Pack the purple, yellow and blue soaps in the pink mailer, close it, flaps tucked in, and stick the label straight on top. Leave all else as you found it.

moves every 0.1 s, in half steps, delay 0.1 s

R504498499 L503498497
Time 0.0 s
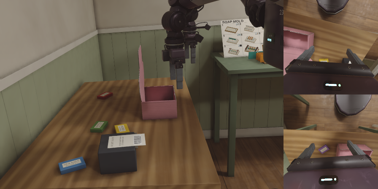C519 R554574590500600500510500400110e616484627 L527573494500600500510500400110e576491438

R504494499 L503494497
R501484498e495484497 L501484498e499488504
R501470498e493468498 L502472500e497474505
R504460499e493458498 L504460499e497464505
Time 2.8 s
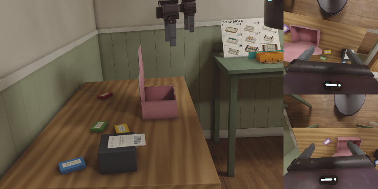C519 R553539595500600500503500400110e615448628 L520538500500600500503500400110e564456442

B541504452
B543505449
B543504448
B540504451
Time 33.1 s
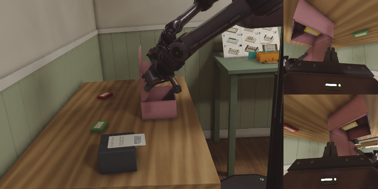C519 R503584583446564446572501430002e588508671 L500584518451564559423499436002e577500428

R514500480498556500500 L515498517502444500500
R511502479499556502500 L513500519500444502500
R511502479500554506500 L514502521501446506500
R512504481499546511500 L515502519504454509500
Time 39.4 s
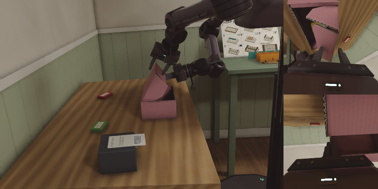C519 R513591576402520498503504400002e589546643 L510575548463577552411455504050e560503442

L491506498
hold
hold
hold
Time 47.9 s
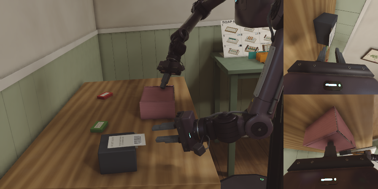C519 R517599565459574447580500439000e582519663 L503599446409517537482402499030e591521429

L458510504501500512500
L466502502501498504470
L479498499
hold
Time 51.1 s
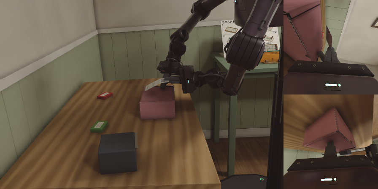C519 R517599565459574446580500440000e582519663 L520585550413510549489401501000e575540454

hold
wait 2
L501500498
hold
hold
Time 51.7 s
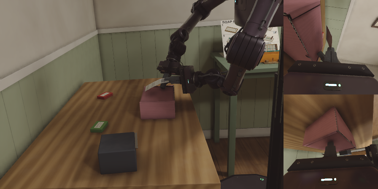C519 R517599565459574446580500440000e582519663 L520585550413510549489401501000e575540454

hold
L500522498501500496500
R504504499 L500544498500500492500
R500488500503498497500 L502546500498500484500
R492472500507494496500 L506536500499500478500
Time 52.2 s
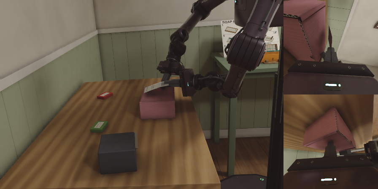C519 R517599565460574447580500440000e581519663 L520592550414514549484401501000e576541455

R466460494511484493500e451476479 L506518499499500486500
R447464486516476490500e426474459 L503506497
R444478465512484491500 L500502498500500498500
R455494443505494495500 L500500498
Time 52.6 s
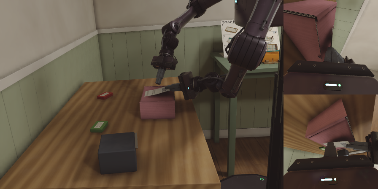C519 R509592563470581449587500450000e569515656 L521596550415522549476403502000e576540454

R467510442502498500500
R476520452
R489530474
R498534492
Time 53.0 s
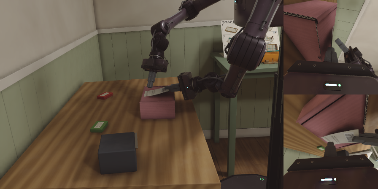C519 R501595552472582450587500451000e562519646 L520595550416522549476403502000e576540454

R500522500500500500500
R500506502 L502498501500500500515
hold
hold
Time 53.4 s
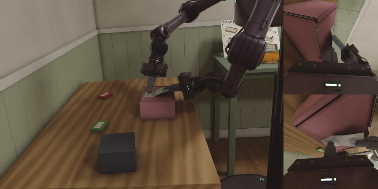C519 R501599551472582449588500452000e562520645 L520595550415523548475403502000e576540454

hold
hold
hold
L506498500
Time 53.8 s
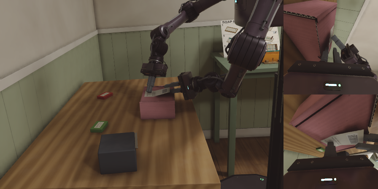C519 R501599551472582449588500452000e562520645 L520595550415522548475403502015e576540454

L520494499
L538490495500500500540e505500497
L548484492500500500540
R504502501 L550480485500500502540
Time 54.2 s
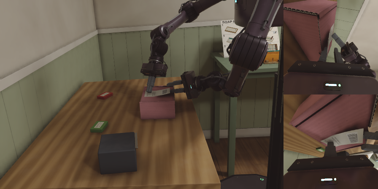C519 R501599551472582449588500452000e562520645 L526594549416523549475403502036e578540452

R513490501 L551478466500500500537
R523476500 L555472447e540480445
R540480496 L550460436e546468435
R552498495 L546458435e550460436
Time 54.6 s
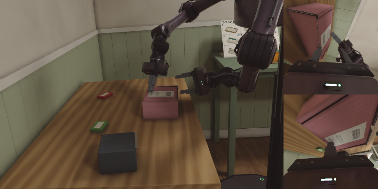C519 R503597551472582450587500451000e563519647 L535589543416522549475403502068e583538446

R536518497 L536464448e543462448
R514526499 L524476463
R502520501 L510488481
L503496495
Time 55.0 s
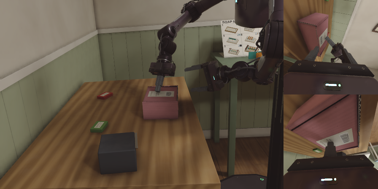C519 R511599551472582450587500451000e566521649 L544581531416522549475403502080e592530434

hold
hold
hold
R513494501
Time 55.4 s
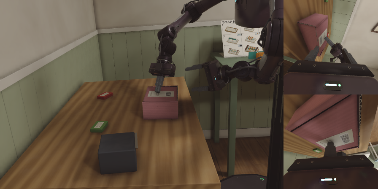C519 R511599551472582449587500451000e566521649 L544581530416522549476403502080e592530434

R525480500
R538482497e505490513
R549498498
R539514499
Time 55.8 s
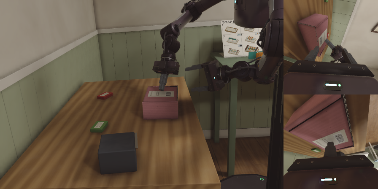C519 R518597550472582450587500451000e568520652 L544581530416522549476403502080e592530434

R516524500
R504518499
R502506500
R502484501
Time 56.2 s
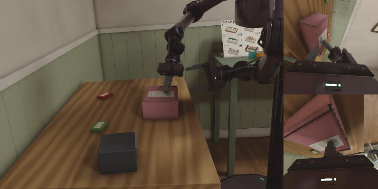C519 R520599550472582450587500451000e569521652 L544581530416522549476403502080e592530434

R504458509502500500540
R512438538500500500540
R520438571500500500540
R522440589500500500540
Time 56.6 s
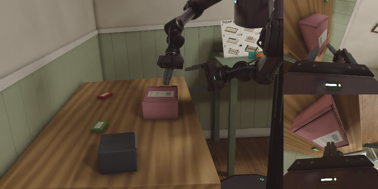C519 R521590556472582450587500451009e570517656 L544581530416522549476403502080e592530434

R524444597500500500540
R525446599500500500540e573440560
R524450595500498500535
R519458576
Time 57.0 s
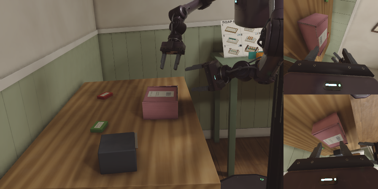C519 R526578577472582450587500451067e585505671 L544581531416522549476403502080e592530434

R513470552
R506486525
R502496508
hold
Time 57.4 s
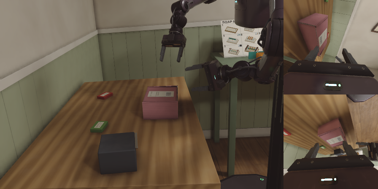C519 R529573587472582450588500452080e596498676 L544581531416522549476403502080e592530434

hold
hold
hold
hold
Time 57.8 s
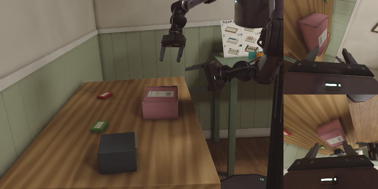C519 R528573587472582450588500452080e596498676 L544581530416522549476403502080e592530434

hold
hold
hold
hold
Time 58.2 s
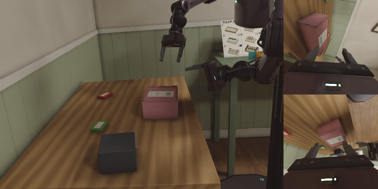C519 R528573587472582450588500452080e596498676 L544581530416522549476403502080e592530434

done
